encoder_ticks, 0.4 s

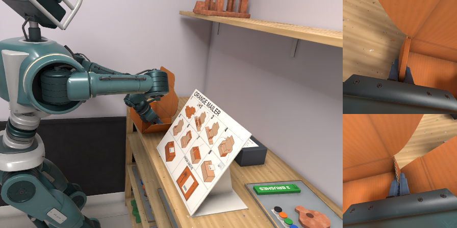R joints 90 10 -118 96 39 -76 116, 539 -32 854, 71 -13 -69, -18 -98 0, 3. L joints 68 45 -86 98 46 -58 54, 568 185 845, 55 -10 -83, -17 -99 0, 9. Torso joints 374. Base. Camera -115 -1083 1408, 51 77 -37, 85 -53 8
3069,2163,700,3137,2490,1189,3364,3,2826,2560,1073,3165,2576,1385,2661,9,374,0,0,2048

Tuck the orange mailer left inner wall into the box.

3061,2162,691,3137,2477,1192,3372,5,2801,2560,1068,3150,2539,1413,2677,0,372,0,0,2048
